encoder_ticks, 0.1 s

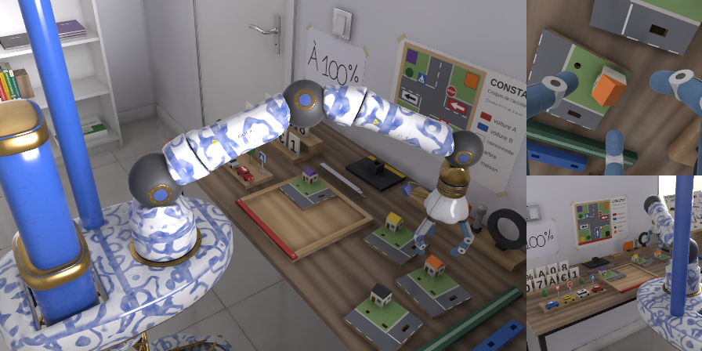R joints 13 62 -42 56 38 74 -44, 580 -322 88, 0 0 -100, 100 -9 0, 70, tips 0 -43 146, 37 22 146, -37 22 146. Torso joints 487. Base. Camera -178 -778 827, 44 69 -57, 84 -54 0
2201,2750,1569,2688,2477,2887,1553,70,0,-43,146,37,22,146,-37,22,146,487,0,0,2048

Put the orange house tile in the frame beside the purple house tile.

2227,2773,1576,2656,2483,2886,1553,70,0,-43,146,38,22,146,-36,22,146,487,0,0,2048
